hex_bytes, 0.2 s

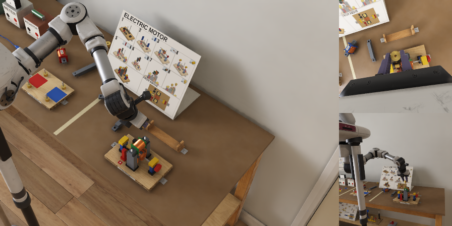R -36 1286 1008, 33 87 36, 74 0 -67, 26. Base. Camera 2277, 4 77 63, 100 -5 0

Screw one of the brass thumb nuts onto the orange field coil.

76E8EE84179182E8D7FFA800800800
